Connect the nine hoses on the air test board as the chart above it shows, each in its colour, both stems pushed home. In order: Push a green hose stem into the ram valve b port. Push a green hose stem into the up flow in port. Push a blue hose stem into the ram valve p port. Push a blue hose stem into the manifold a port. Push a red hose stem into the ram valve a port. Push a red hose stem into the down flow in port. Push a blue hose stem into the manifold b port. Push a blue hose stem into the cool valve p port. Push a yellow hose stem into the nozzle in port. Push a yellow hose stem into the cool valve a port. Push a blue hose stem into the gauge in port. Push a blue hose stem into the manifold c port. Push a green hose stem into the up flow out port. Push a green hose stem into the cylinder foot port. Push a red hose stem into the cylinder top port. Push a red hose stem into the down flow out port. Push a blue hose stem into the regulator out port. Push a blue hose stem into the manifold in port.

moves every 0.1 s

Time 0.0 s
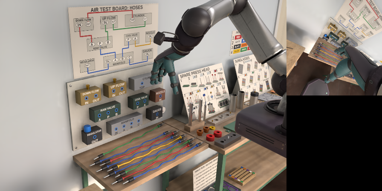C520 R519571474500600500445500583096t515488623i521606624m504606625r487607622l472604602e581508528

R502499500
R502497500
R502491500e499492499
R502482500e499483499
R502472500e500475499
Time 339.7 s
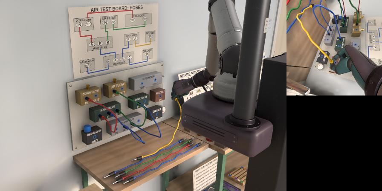C520 R542632608471571564409500459002t515535624i517559626m506545563r490543556l478542551e576514549

R490505501490476494500
R489504503491478494500
R488503506493483495500t501510497
R486502509495488496500
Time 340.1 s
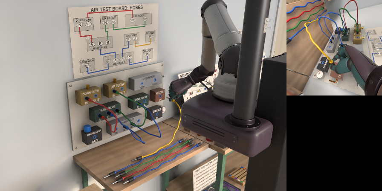C520 R539634608463578550420500440003t515534625i516559626m506545563r490543556l478542551e570520552

R487501510497493498500
R489500509
R494499506
hold
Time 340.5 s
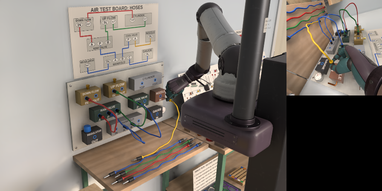C520 R535635611461581544425500434003t515534625i516559626m506545563r490543556l478542551e567524553

hold
hold
hold
R498498502499500499500
R496498505498500498500
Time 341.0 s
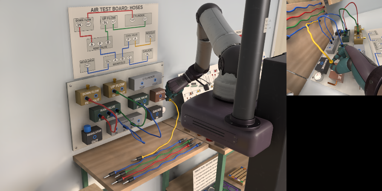C520 R535635612461581544425500434003t515534625i516559626m506545563r490543556l478542551e567524553

R493497509
R492498510498500498500
R492498510
R493498508
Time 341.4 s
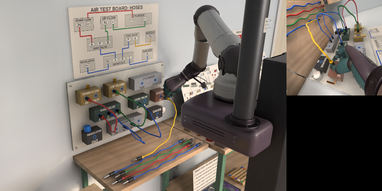C520 R533634615462582542425500434003t516534625i516559626m506545563r490543556l478542551e565526553

hold
R497499502
hold
hold
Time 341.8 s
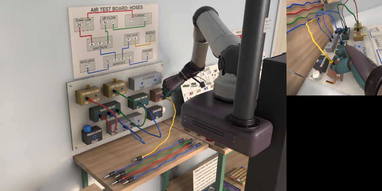C520 R531634616463583542425500434003t515534625i516559626m506545563r490543556l478542551e564527553

hold
hold
hold
hold
